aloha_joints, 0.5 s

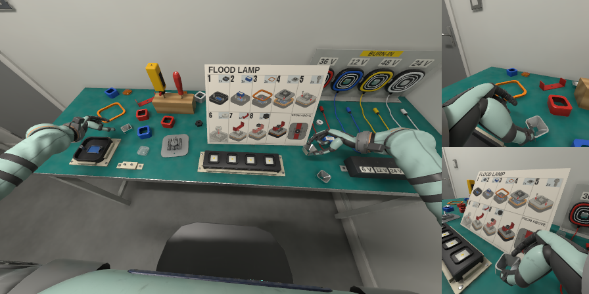R joints 11 60 0 105 117 -70 27, 448 -295 94, -17 63 -76, 96 27 0, 18, tips 13 18 104, 13 60 105, 5 37 55. L joints 3 72 -3 92 67 -32 82, 527 509 69, 50 -49 -72, -70 -72 0, 34, tips 13 -8 105, 13 -71 106, 5 -37 63. Torso joints 223. Base. Camera 146 6 533, 54 5 -84, 7 -100 -1
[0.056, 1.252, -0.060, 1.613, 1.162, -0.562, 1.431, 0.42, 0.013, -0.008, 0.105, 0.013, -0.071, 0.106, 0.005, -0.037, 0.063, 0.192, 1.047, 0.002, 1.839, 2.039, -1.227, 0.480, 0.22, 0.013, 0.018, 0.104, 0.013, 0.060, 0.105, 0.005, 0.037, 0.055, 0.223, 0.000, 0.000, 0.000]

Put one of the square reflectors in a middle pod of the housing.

[0.056, 1.254, -0.059, 1.614, 1.163, -0.563, 1.432, 0.42, 0.013, -0.008, 0.105, 0.013, -0.071, 0.106, 0.005, -0.037, 0.063, 0.256, 0.979, -0.161, 2.134, 1.588, -1.110, 0.960, 0.00, 0.013, 0.030, 0.102, 0.014, 0.048, 0.103, 0.005, 0.038, 0.053, 0.223, 0.000, 0.000, 0.000]
